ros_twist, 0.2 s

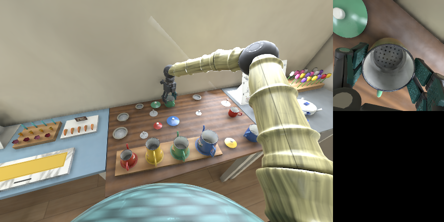R 886 -50 861, 1 0 -100, 54 -84 0, 77. Base. Camera 131 -3 1490, 70 -2 -71, -3 -100 0

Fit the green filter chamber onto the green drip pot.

twist: {linear: {x: -0.005, y: 0.000, z: 0.035}, angular: {x: 0.00, y: 0.00, z: 0.00}}
gripper: {position: 0.068}
cmd_vel: {linear: {x: 0.000, y: 0.000}, angular: {z: 0.00}}
